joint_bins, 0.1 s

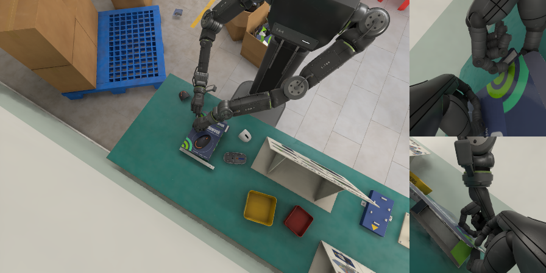R joints 1 42 -28 91 31 10 7, 529 -230 824, 66 28 -70, 64 29 71, 0, tips 15 29 91, 16 46 92, 5 36 62, -8 34 55, -18 33 50. L joints 58 -15 -86 35 35 -25 6, 598 -191 822, 38 3 -92, -47 87 -17, 0, tips 12 -34 88, 17 -42 89, 6 -38 52, -8 -36 47, -19 -35 42. Torso joints 764. Base. Camera 868 10 1776, -26 -16 -95, -51 86 -1

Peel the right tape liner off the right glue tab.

128 128 128 128 128 128 128 0 129 133 125 130 124 124 128 128 127 128 128 128 129 128 128 128 128 128 128 128 128 128 0 128 128 128 128 128 128 128 128 128 128 128 128 128 128 128 128 128 128 128
